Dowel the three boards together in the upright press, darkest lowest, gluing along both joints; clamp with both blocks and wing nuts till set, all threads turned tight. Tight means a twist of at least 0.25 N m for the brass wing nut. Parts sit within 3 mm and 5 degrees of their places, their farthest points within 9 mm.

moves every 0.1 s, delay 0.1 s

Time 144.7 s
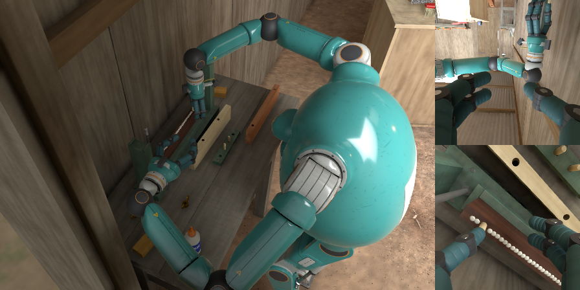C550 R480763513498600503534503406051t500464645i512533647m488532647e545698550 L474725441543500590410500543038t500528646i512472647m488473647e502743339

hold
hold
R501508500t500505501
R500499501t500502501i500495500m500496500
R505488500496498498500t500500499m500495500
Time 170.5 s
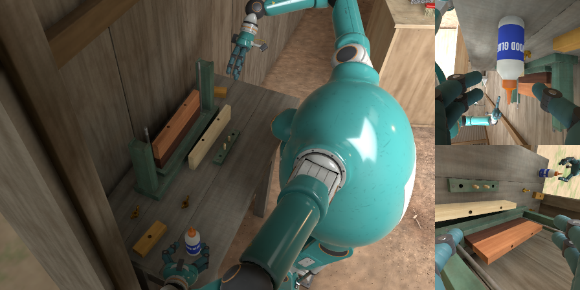C550 R515731526469568434484428433109t500436645i512563647m488563647e607681571 L480768378515543589401500516059t500539645i512462647m488463646e513681314

hold
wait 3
L499499500
hold
hold
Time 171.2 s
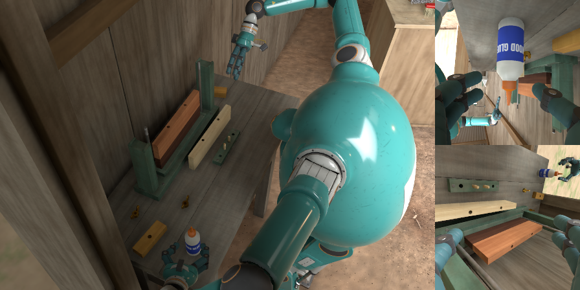C550 R515731526469568434484428433109t500436645i512563647m488563647e607681571 L480769378515544589401500517059t500539645i512462647m488463646e513681314

L500501501
L501504504
L501508508
L501513514
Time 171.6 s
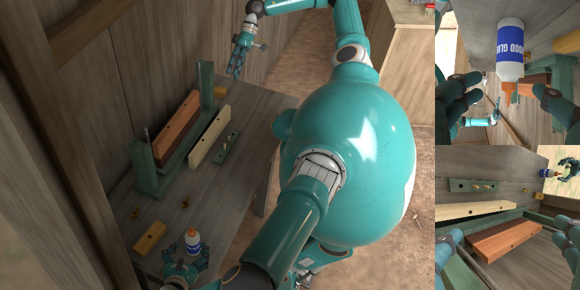C550 R515731526469568434484428433109t500436645i512563647m488563647e607681571 L480770379515544589401500517059t500539645i512462647m488463646e513681313

L501516518
L502517519
L502515517t500496501i500504500m500504500
L502511513t500495501i500505500m500505500
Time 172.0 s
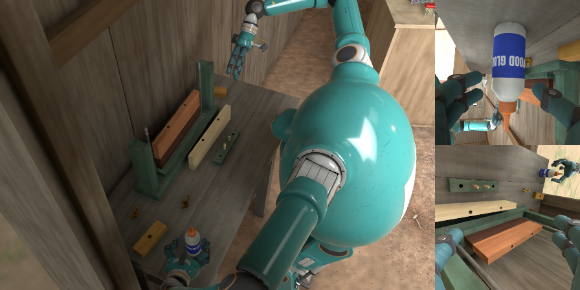C550 R515731526469568434484428433109t500436645i512563647m488563647e607681571 L480776387515544589401500517059t500538645i512462647m488463646e511689313

L502507508i500505500m500505500
L501503504t500495500i500505500m500505500
Lt500495500i500505500m500505500
L500500500t500494500i500505500m500505500
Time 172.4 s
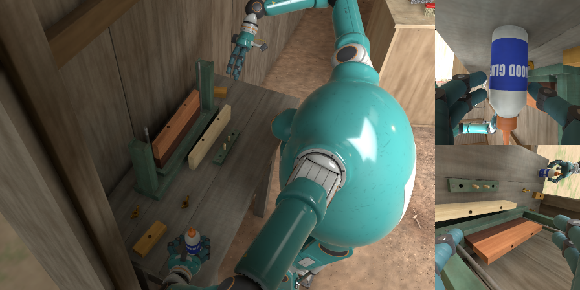C550 R515731526469568434484428433109t500436645i512563647m488563647e607681571 L481779390515544589401500517047t500532646i512468647m488468647e510692313

Lt500494500i500505500m500505500
Lt500500499i500505500m500501500
Lt500495498i500503499m500503499
Lt500486496i500509498m500510498
Lt500478493i500514496m500515496
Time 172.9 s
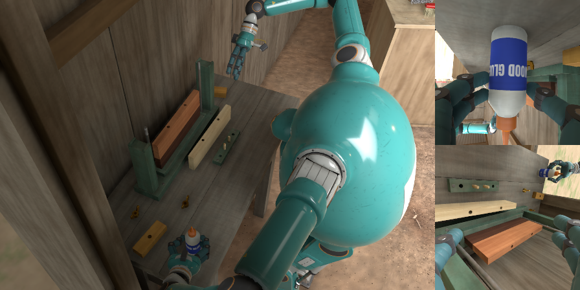C550 R515731526469568434484428433109t500436645i512563647m488563647e607681571 L481779390515544589401500517042t500530645i512472647m488471647e510692313

Lt500477492i500516495m500517495
Li500517495
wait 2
L500496500
L500490501500499499500
L499483507501498497500
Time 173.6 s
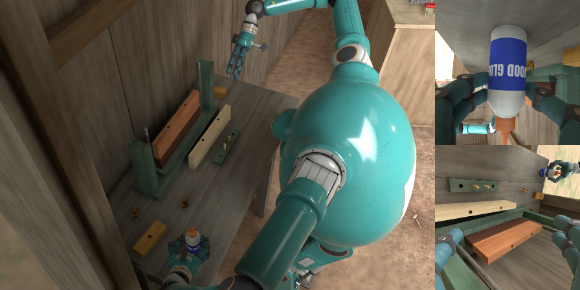C550 R515731526469568434484428433109t500436645i512563647m488563647e607681571 L481779390515544589401500517038t500527645i512472646m488472646e510692313

L498478514502497493500
L496479525503496488500
L495483533504494485500
L494485537504493483500
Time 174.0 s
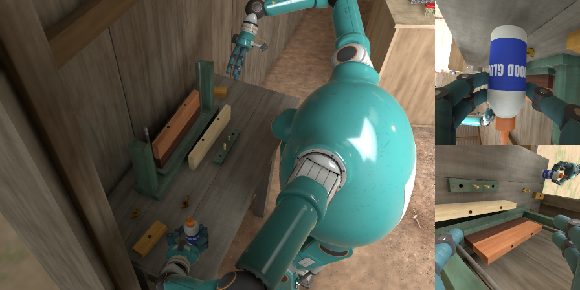C550 R515731526469568434484428433109t500436645i512563647m488563647e607681571 L480770396515540590401510512038t500527645i512472646m488472646e510689314

L494485537504493482500
L494485537504493482500
L494485537504492482500
L494485537505492482500
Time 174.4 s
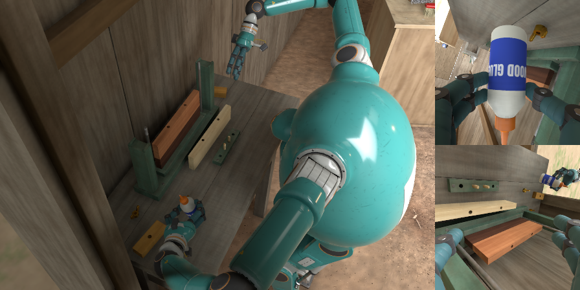C550 R515731526469568434484428433109t500436645i512563647m488563647e607681571 L477764412515531594406535504038t500527645i512472646m488472646e506694316

L494485536505492483500
L495485537504493483500
L495485537504493483500
L494486537504492482500
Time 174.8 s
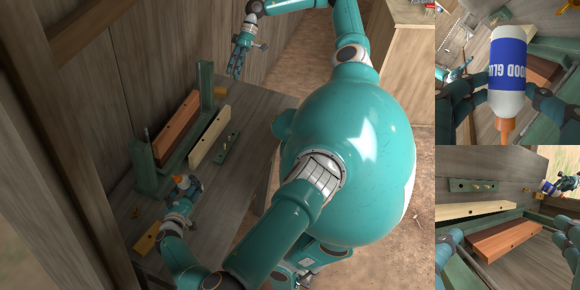C550 R515731526469568434484428433109t500436645i512563647m488563647e607681571 L475757429512521597419558497038t500527645i512472646m488472646e502701319

L494486537504492482500
L495485537505493483500
L495485536505493483500
L495486535504493482500
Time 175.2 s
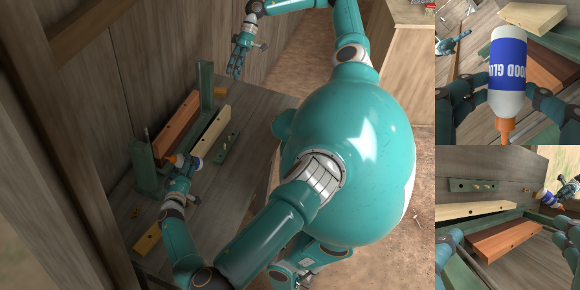C550 R515731526469568434484428433109t500436645i512563647m488563647e607681571 L472750445506512599437578494038t500527645i512472646m488472646e496708325

L494487532504493483500
L495489528504492483500
L495491523504492483500
L495493519504493483500
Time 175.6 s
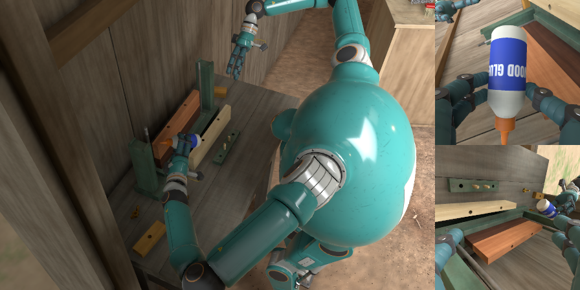C550 R515731526469568434484428433109t500436645i512563647m488563647e607681571 L469744459497506600461592494038t500527645i512472646m488472646e492717332

L496494517505493483500
L496495515505493483500
L496495513504493482500
L496495512504493482500
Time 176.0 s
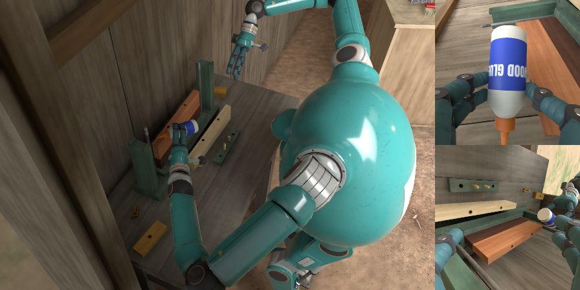C550 R515731526469568434484428433109t500436645i512563647m488563647e607681571 L467742466489502599483599497038t500527645i512472646m488472646e493728337

L496497512504493483500
L496497511504493483500
L495496511504492482500
L495496510504492483500
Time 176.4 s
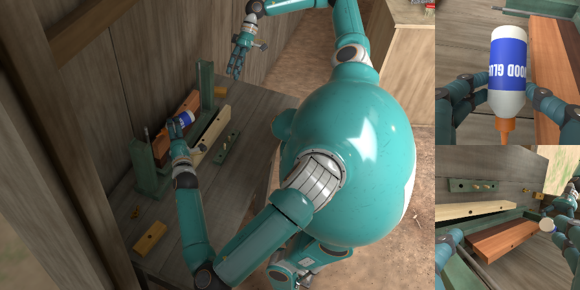C550 R515731526469568434484428433109t500436645i512563647m488563647e607681571 L465740471479500598510599502038t500527645i512472646m488472646e498741342

L496497509505493483500
L496497509505493483500
L495496509504493483500
L495496509504493483500
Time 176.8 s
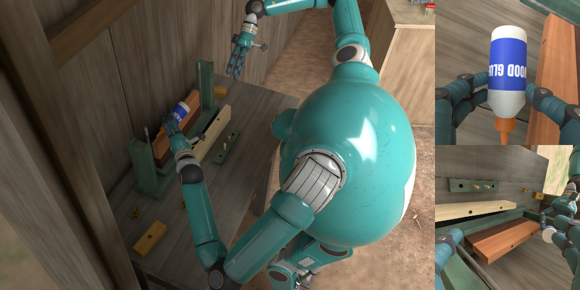C550 R515731526469568434484428433109t500436645i512563647m488563647e607681571 L462739476467501595538592512038t500527645i512472646m488472646e506755352

L496497509504492483500
L496497508504492483500
L495497508505492483500
L495496509505493482500
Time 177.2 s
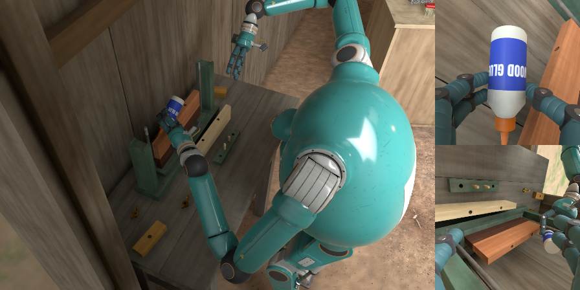C550 R515731526469568434484428433109t500436645i512563647m488563647e607681571 L460737480458506591559578522038t500527645i512472646m488472646e514766365

L495497509504493483500
L496497506503494487500
L498499504502496492500
L499498502
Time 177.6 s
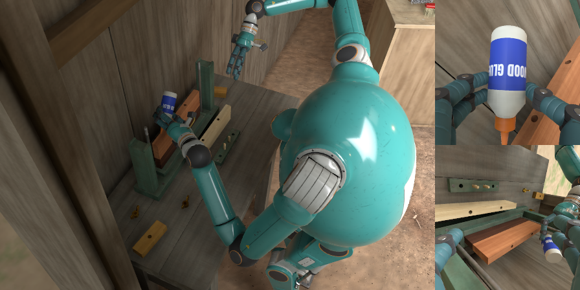C550 R515731526469568434484428433109t500436645i512563647m488563647e607681571 L458737483452511587573560533038t500527645i512472646m488472646e519770379

L500499501500500499500
hold
hold
L497502495
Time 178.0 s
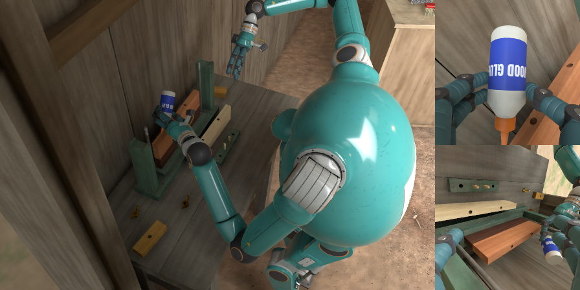C550 R515731526469568434484428433109t500436645i512563647m488563647e607681571 L457736484451512586575557534038t500527645i512472646m488472646e520771381

L493504490
L491505487
L492505488
L495503493500499501500
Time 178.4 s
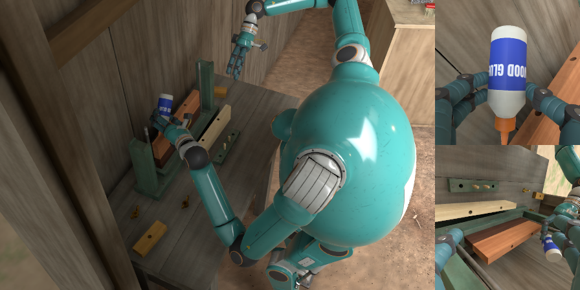C550 R515731526469568434484428433109t500436645i512563647m488563647e607681571 L456737481451512586574557534038t500527645i512472646m488472646e519770377

hold
L501500500500500500500
hold
L500500500t500479493i500518495m500518495
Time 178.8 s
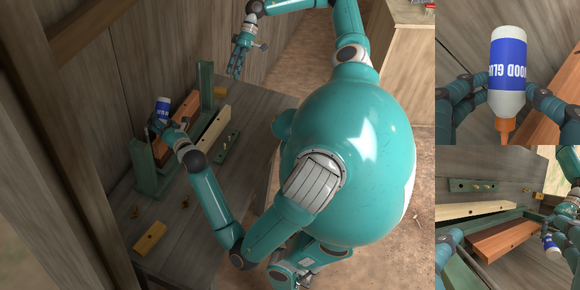C550 R515731526469568434484428433109t500436645i512563647m488563647e607681571 L454739478450512586574558535038t500527645i512472646m488472646e519770375

hold
L500501500
L500502500
L500503500
L500503501
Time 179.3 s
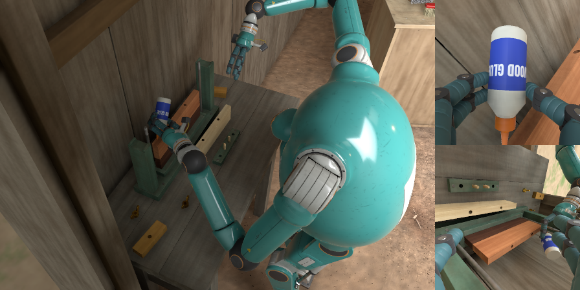C550 R515731526469568434484428433109t500436645i512563647m488563647e607681571 L454739478450512586574558535038t500528645i512472646m488472646e519770375

L500503500
L500502500
L500503500
L500503500
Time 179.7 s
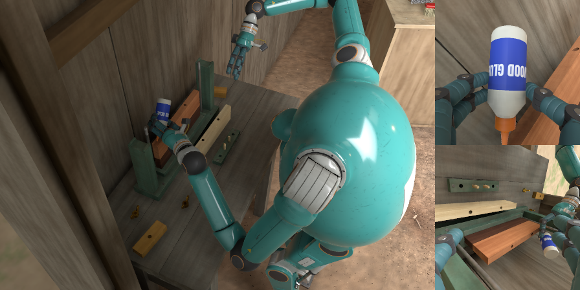C550 R515731526469568434484428433109t500436645i512563647m488563647e607681571 L454741478450512586574558535038t500528645i512472646m488472646e520770374

L500503500
L500500500
hold
hold
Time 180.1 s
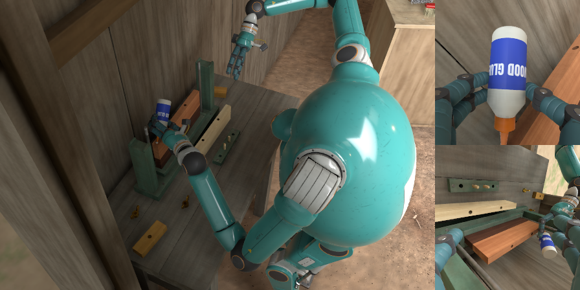C550 R515731526469568434484428433109t500436645i512563647m488563647e607681571 L454741479450512586574558534038t500527645i512472646m488472646e520770374

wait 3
L501500500
L501501501501501499500
L503500506502501496500
L504498511504501494500
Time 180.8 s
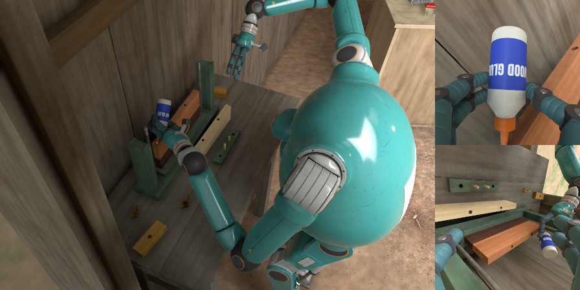C550 R515731526469568434484428433109t500436645i512563647m488563647e607681571 L454741479451512586574558534038t500527645i512472646m488472646e520770374

L504497514505501493500
L504497514505501492500
L504497514504501491500
L504498514504501491500
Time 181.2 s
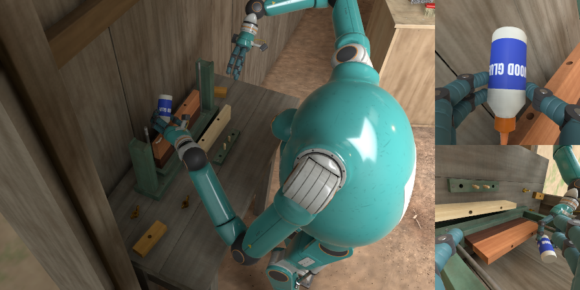C550 R515731526469568434484428433109t500436645i512563647m488563647e607681571 L456741483453512588580549536038t500527645i512472646m488472646e521771380

L504498515505501492500
L504497514505501492500
L502493509503501494500
L501490505502501497500
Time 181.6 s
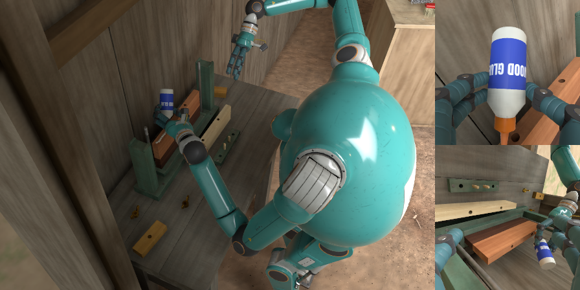C550 R515731526469568434484428433109t500436645i512563647m488563647e607681571 L458739490457512589586534537038t500527645i512472646m488472646e522771387

L502491509503501495500
L504496513504501492500
L503503511503501494500
L501507506502500496500
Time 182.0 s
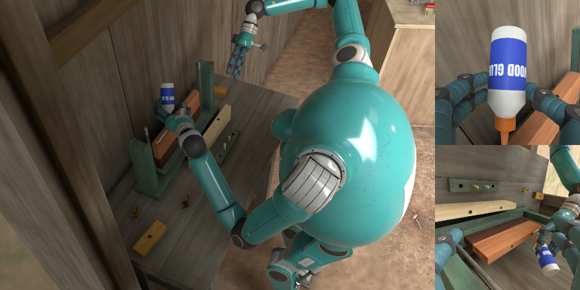C550 R515731526469568434484428433109t500436645i512563647m488563647e607681571 L459736494459512590589527537038t500528645i512472646m488472646e521770392

L502506508502500495500
L503501512503501493500
L503499514504502492500
L503499514504501492500
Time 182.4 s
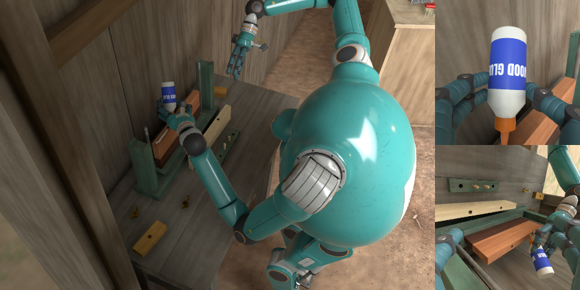C550 R515731526469568434484428433109t500436645i512563647m488563647e607681571 L460738498460512591591518537038t500527645i512472646m488472646e523771396

L503499514504501491500
L503500515503501491500
L503500515503501491500
L503500514503501491500
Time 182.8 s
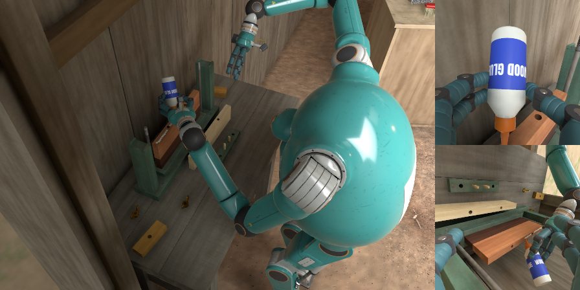C550 R515731526469568434484428433109t500436645i512563647m488563647e607681571 L461738505464512593593502536038t500527645i512472646m488472646e524770402

L503500515504501491500
L503500515504501492500
L503500515503501492500
L502499514503501492500
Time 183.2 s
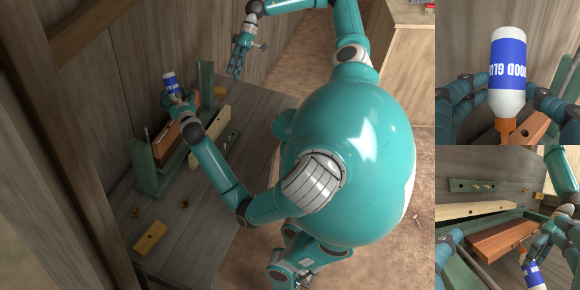C550 R515731526469568434484428433109t500436645i512563647m488563647e607681571 L463738512468512594593488534038t500527645i512472646m488472646e525768408

L501496509502501494500
L501491506501501496500
L502493509502501494500
L503499514503501492500
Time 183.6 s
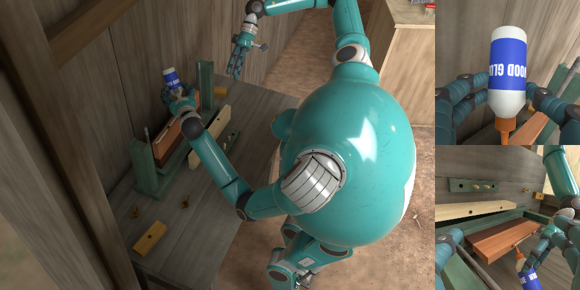C550 R515731526469568434484428433109t500436645i512563647m488563647e607681571 L464736516470512595592478532038t500528645i512472646m488472646e525766412

L503505512502501494500
L501508507501500496500
L501508507502500495500
L502504512502501492500
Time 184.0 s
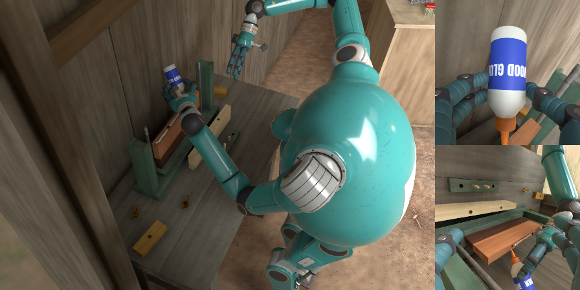C550 R515731526469568434484428433109t500436645i512563647m488563647e607681571 L465738521473512595590469530038t500528645i512472646m488472646e526765416

L504501516502502491500
L504502517502501491500e495494507
L504502517503501490500e491495503
L503502516503501491500
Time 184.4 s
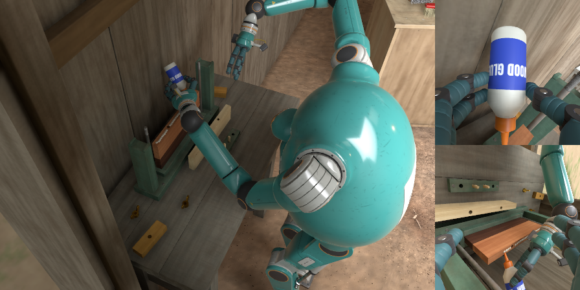C550 R515731526469568434484428433109t500436645i512563647m488563647e607681571 L466739526476512596587458527038t500527645i512472646m488472646e526763420

L503502516502501492500
L504500515501501493500e496493507
L503496509501501496500e492495501
L500491501e491497498
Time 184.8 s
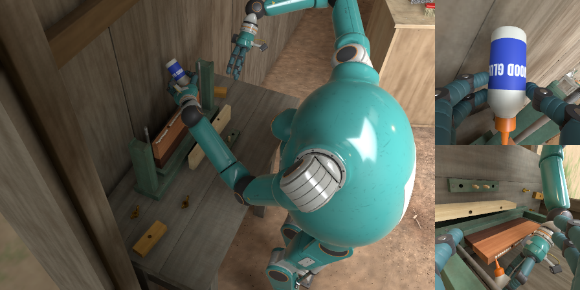C550 R515731526469568434484428433109t500436645i512563647m488563647e607681571 L468740534479512597580445524038t500527645i512472646m488472646e523760423

L497487494e493499497
L495483489t500480494i500518494e493499497
L495483487e494499496
L495485488e494499496
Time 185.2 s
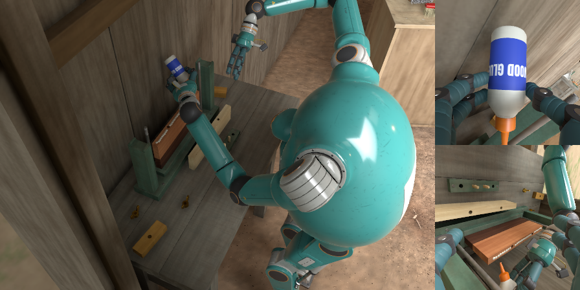C550 R515731526469568434484428433109t500436645i512563647m488563647e607681571 L467735533480512597580444523038t500528645i512472646m488472646e520759422

L497490492
hold
hold
hold
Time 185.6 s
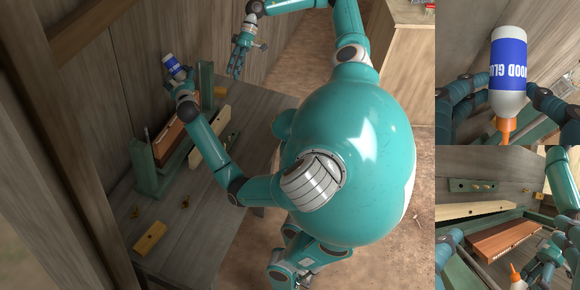C550 R515731526469568434484428433109t500436645i512563647m488563647e607681571 L466731529480512597580444523038t500528645i512473646m488473646e519759420

hold
L501500490500500506500
L502500479501501512500
L504500472501502516500
L504499469501503518500
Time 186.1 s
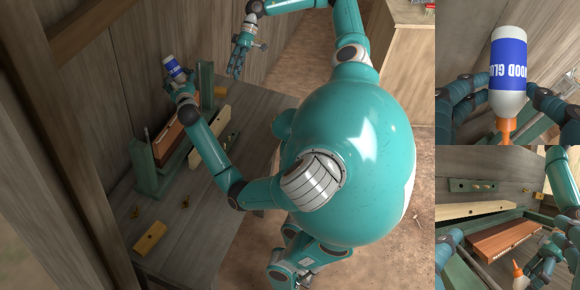C550 R515731526469568434484428433109t500436645i512563647m488563647e607681571 L466731525479509597584452523038t500528645i512473646m488473646e519762416

L504500468501503519500
L504500468501502519500
L504499468501502520500
L504499468502503519500
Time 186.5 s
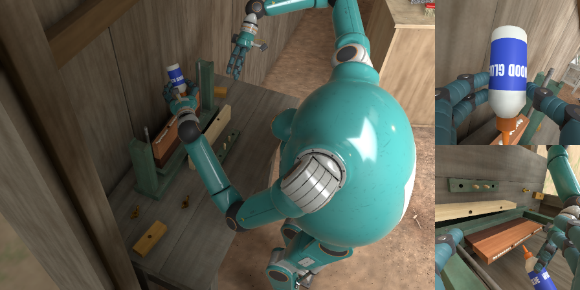C550 R515731526469568434484428433109t500436645i512563647m488563647e607681571 L467730511480503598595477520038t500528645i512473646m488473646e517767401

L503500468502503519500
L503500470501502519500
L502500471501502520500
L502501474502503519500
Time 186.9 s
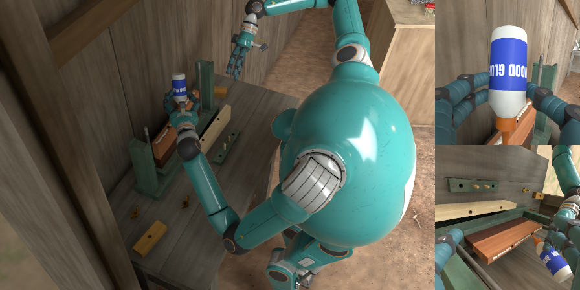C550 R515731526469568434484428433109t500436645i512563647m488563647e607681571 L468730498483496598598501517038t500528645i512473646m488473646e514768384

L501502476502503519500
L501502477502502519500
L501502478501502520500
L500503480501502520500
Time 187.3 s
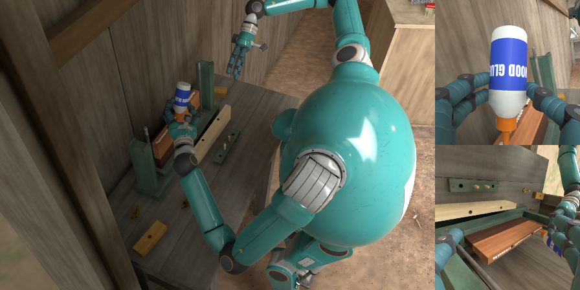C550 R515731526469568434484428433109t500436645i512563647m488563647e607681571 L469731486488489599593533515038t500528645i512473646m488473646e512765369

L499504483502503520500
L499505484502503519500
L499504484502502519500
L499505484501502520500
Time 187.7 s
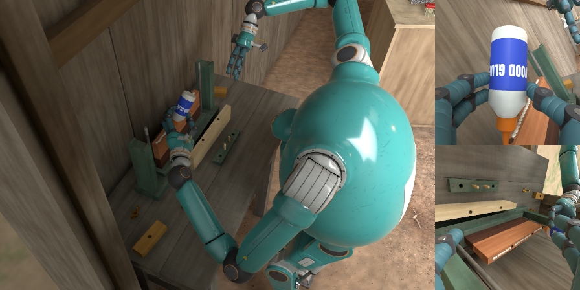C550 R515731526469568434484428433109t500436645i512563647m488563647e607681571 L469733478495485599581558513038t500528645i512473646m488473646e515766364

L500506483501502520500
L500507481501502519500
L501509478501503519500
L503510475501503520500
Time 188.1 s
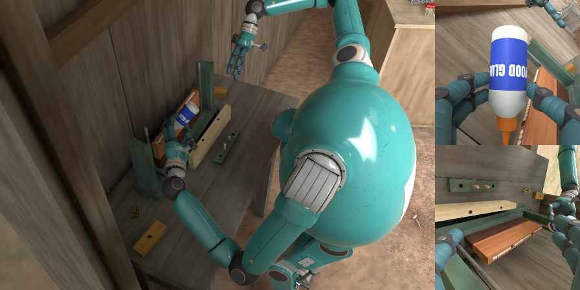C550 R515731526469568434484428433109t500436645i512563647m488563647e607681571 L469735471501483599564576512038t500529645i512473646m488473646e519768363

L506513469500503520500
L508514464500503519500
L507513465499504519500
L505513469499504519500
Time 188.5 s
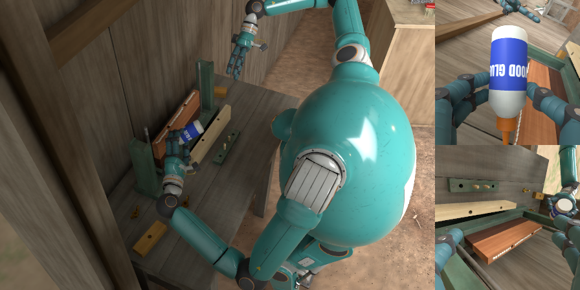C550 R515731526469568434484428433109t500436645i512563647m488563647e607681571 L471741457511485598536593510038t500529646i512473646m488473646e524768358

L504511473499504519500t500478493i500516495m500516495
L504511475498503519500
L503509476499504519500
L503509477499504519500
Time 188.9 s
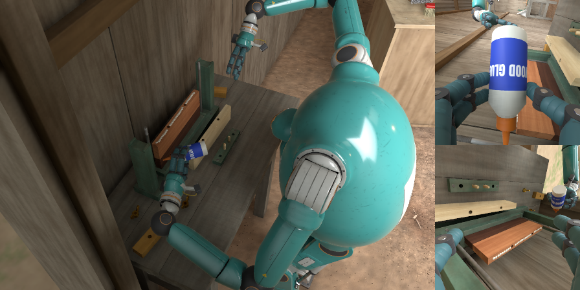C550 R515731526469568434484428433109t500436645i512563647m488563647e607681571 L473746444519492598508599507038t500529646i512473646m488473646e526767352

L502509479499504519500
L502509479498503519500
L502509479498503518500
L503508479499504519500
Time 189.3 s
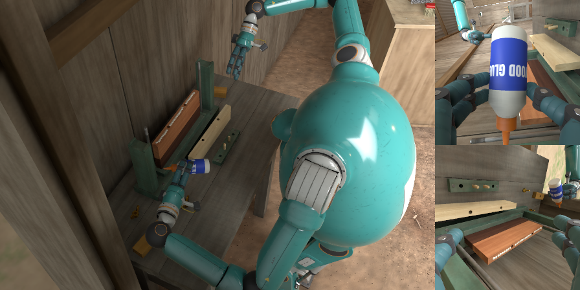C550 R515731526469568434484428433109t500436645i512563647m488563647e607681571 L475751434525500597480598505038t500529646i512473646m488473646e526765347

L503508480499504519500
L502508479499504519500
L502508479499504518500
L502509479499504518500
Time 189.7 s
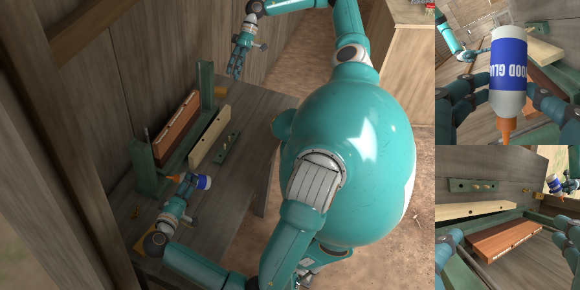C550 R515731526469568434484428433109t500436645i512563647m488563647e607681571 L476754426528509596456590505038t500529646i512473646m488473646e527763343

L503509479498504519500
L503508479498503519500e506494487
L503508479499503519500e507494487
L503508480499504519500
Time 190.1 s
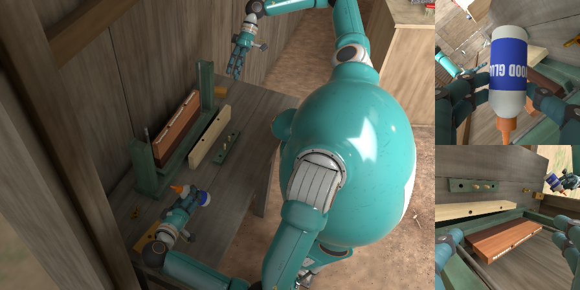C550 R515731526469568434484428433109t500436645i512563647m488563647e607681571 L477759416529521593431572505038t500529646i512473646m488473646e529761338

L503508480499504519500
L502508479499504519500
L503509479499504518500
L503508480499504518500
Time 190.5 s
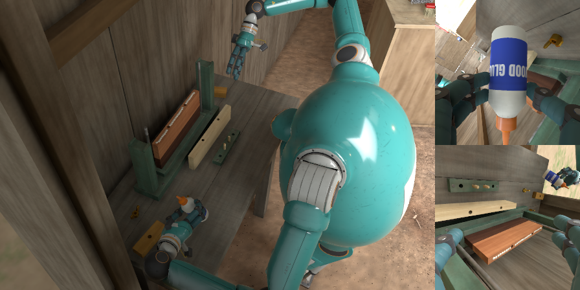C550 R515731526469568434484428433109t500436645i512563647m488563647e607681571 L478762408526529592415552508038t500529646i512473646m488473646e533760334

L503508480499504519500
L503508479499504519500
L503509479499503519500
L503510480499503518500
